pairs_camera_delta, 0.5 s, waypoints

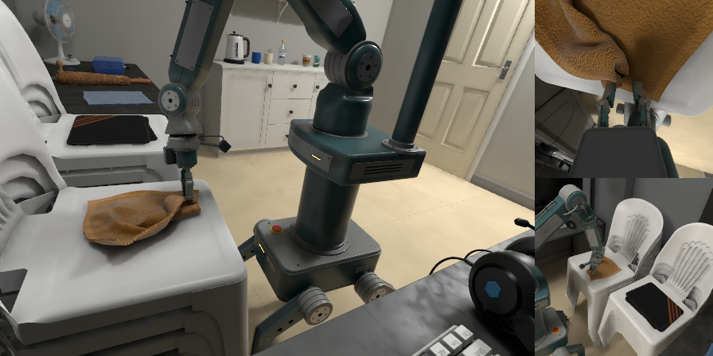R -179 34 663, 2 98 21, -47 -17 86, 24. Base. Camera 1054, 11 -89 -44

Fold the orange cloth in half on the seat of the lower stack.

position x=-1 y=-47 z=-56 rotation rx=+9.0 ry=-5.1 rz=+3.1 grip=+21 | base forward=+0 left=+0 turn_left=+0.0
